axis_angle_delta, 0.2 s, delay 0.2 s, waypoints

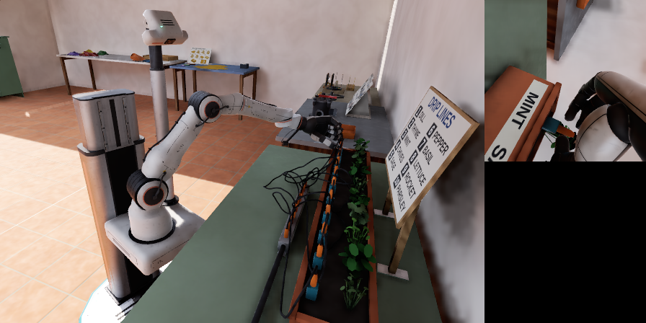R 418 772 948, 94 5 -33, -6 100 -2, 16, tips 24 40 155, 25 93 156, 9 62 105, -14 57 94, -30 55 84. Base. Camera 882 -432 1420, -60 68 -43, 74 67 3

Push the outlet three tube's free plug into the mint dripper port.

position: -3.2 -0.2 4.1; rotation: -0.06 -0.40 0.91 0.5; gripper: 1.5; thumb: 0.0 0.0 0.0; index: 0.0 0.0 0.0; middle: 0.0 0.0 0.0; ring: 0.0 0.0 0.0; little: 0.0 0.0 0.0
